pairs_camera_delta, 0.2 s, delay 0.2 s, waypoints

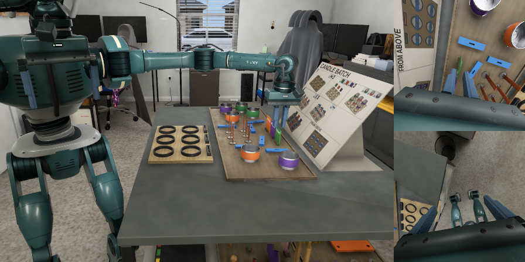R -272 -70 570, 0 92 38, -85 20 -49, 110. L 290 -26 966, -1 92 39, -100 1 -4, 17. Base. Camera 430, 0 -92 -38

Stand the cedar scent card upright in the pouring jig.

R: position x=+0 y=+0 z=+0 | L: position x=+0 y=+29 z=+12 rotation rx=-0.3 ry=+0.0 rz=+0.0 | base forward=+0 left=+0 turn_left=+0.0
